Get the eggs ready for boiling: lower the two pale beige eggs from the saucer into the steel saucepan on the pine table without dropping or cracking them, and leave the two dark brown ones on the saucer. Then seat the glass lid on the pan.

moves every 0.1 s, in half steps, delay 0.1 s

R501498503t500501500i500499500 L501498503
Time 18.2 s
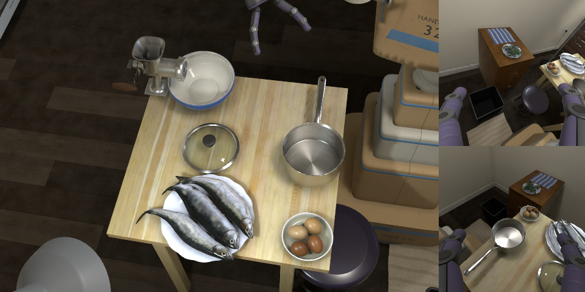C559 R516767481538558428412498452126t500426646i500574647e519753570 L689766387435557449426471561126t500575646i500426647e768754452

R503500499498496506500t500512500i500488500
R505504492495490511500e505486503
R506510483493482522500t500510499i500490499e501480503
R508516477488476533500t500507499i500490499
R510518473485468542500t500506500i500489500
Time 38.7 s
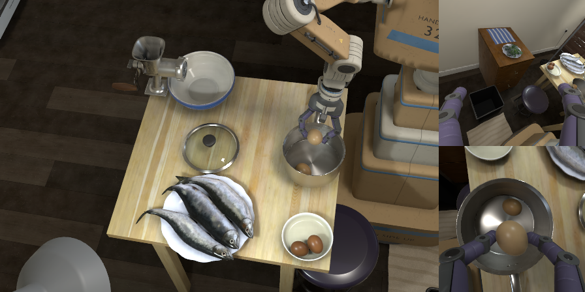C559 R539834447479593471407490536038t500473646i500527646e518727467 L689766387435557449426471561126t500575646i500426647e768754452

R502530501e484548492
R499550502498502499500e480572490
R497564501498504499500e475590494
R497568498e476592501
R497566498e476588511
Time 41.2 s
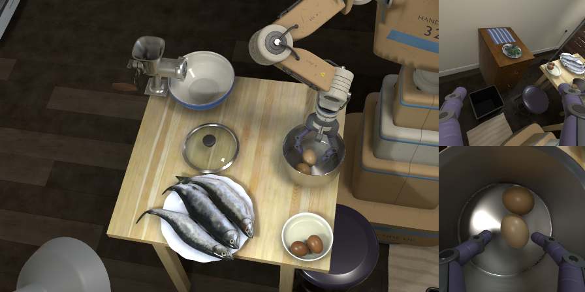C559 R538856446479593471408491538055t500464646i500536647e508761471 L689766387435557449426471561126t500575646i500426647e768754452

R496422495500508500500e505434489
R489410491498514499500e508414495
R469412497497520501500e493412522
R444428507497526501500e478438550
R423458517497528501500e454478580
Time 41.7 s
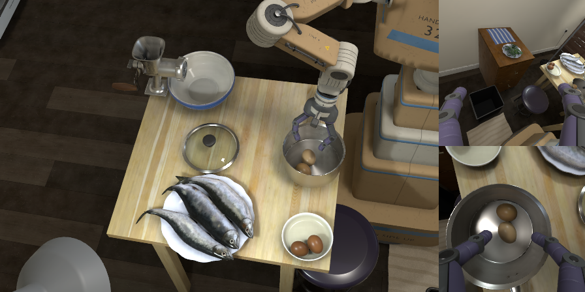C559 R534835445476593471413492548056t500464646i500536647e508743473 L689766386435557450426470561126t500575646i500426647e768754452

R406482525496528500500e443512604
R399496528496526500500e452524609
R398498530494526501500e461536610
R400498531494526501500
R397498531496528502500
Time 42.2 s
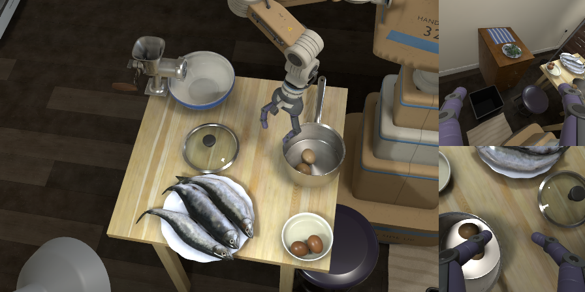C559 R509832452471592474427496568056t500464646i500536647e496746500 L689766387435557449426471561126t500575646i500426647e768754452

R401502529496526502500
R402504528494524501500
R405510527494524501500
R407514526496522502500
R419516519496518502500
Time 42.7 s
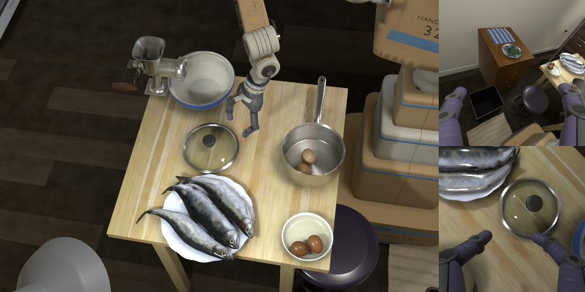C559 R482834460466591479445499583056t500464646i500536647e494756523 L689766387435557450426471561126t500575646i500426647e768754452

R436516514497512501500
R456512510497508501500
R473508509498506503500
R488502504
hold
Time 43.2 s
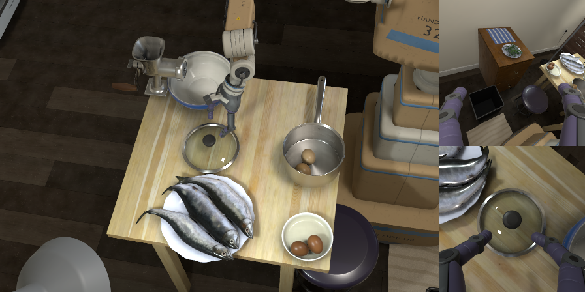C559 R469838463463591481453500588056t500464646i500536647e495759528 L689766387435557449426471561126t500575646i500426647e768754452

R502496501
hold
R502498501
R497508498
R492520495
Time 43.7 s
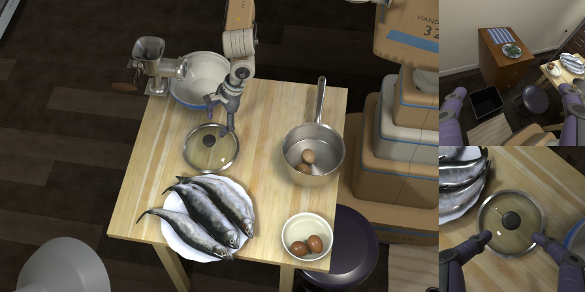C559 R468838463463591480453500588056t500464646i500536647e495759528 L689766387435557449426471561126t500575646i500426647e768754452

R488530492
R487536491
R488532492
R490526494
R490524496
